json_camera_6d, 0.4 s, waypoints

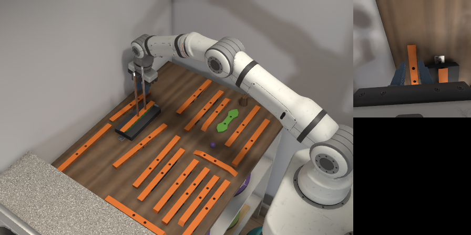R -134 -109 1640, -8 63 77, 76 54 -36, 28. Base. Camera 1168, 0 -68 -73
{"arm": {"position": [-0.134, -0.109, 1.640], "rotation": [0.645, -0.558, 0.522, 0.760, 0.540, -0.362], "gripper": 0.028}, "base": [0.000, 0.000, 0.000]}

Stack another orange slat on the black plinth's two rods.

{"arm": {"position": [-0.135, -0.090, 1.662], "rotation": [0.645, -0.558, 0.522, 0.760, 0.540, -0.362], "gripper": 0.028}, "base": [0.000, 0.000, 0.000]}
